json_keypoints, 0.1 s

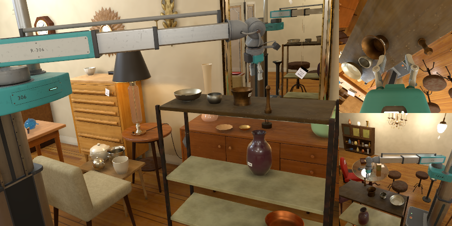R 772 596 140, -5 26 -96, 75 -63 -21, 42. Camera 1148 -630 385, -53 80 -29, 85 53 -9
{"arm": {"points": [778.1, 564.2, 255.8, 748.8, 615.2, 146.7, 795.4, 576.4, 133.7]}}

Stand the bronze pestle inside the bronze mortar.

{"arm": {"points": [790.3, 543.8, 255.9, 777.3, 596.2, 144.3, 824.6, 556.7, 137.5]}}
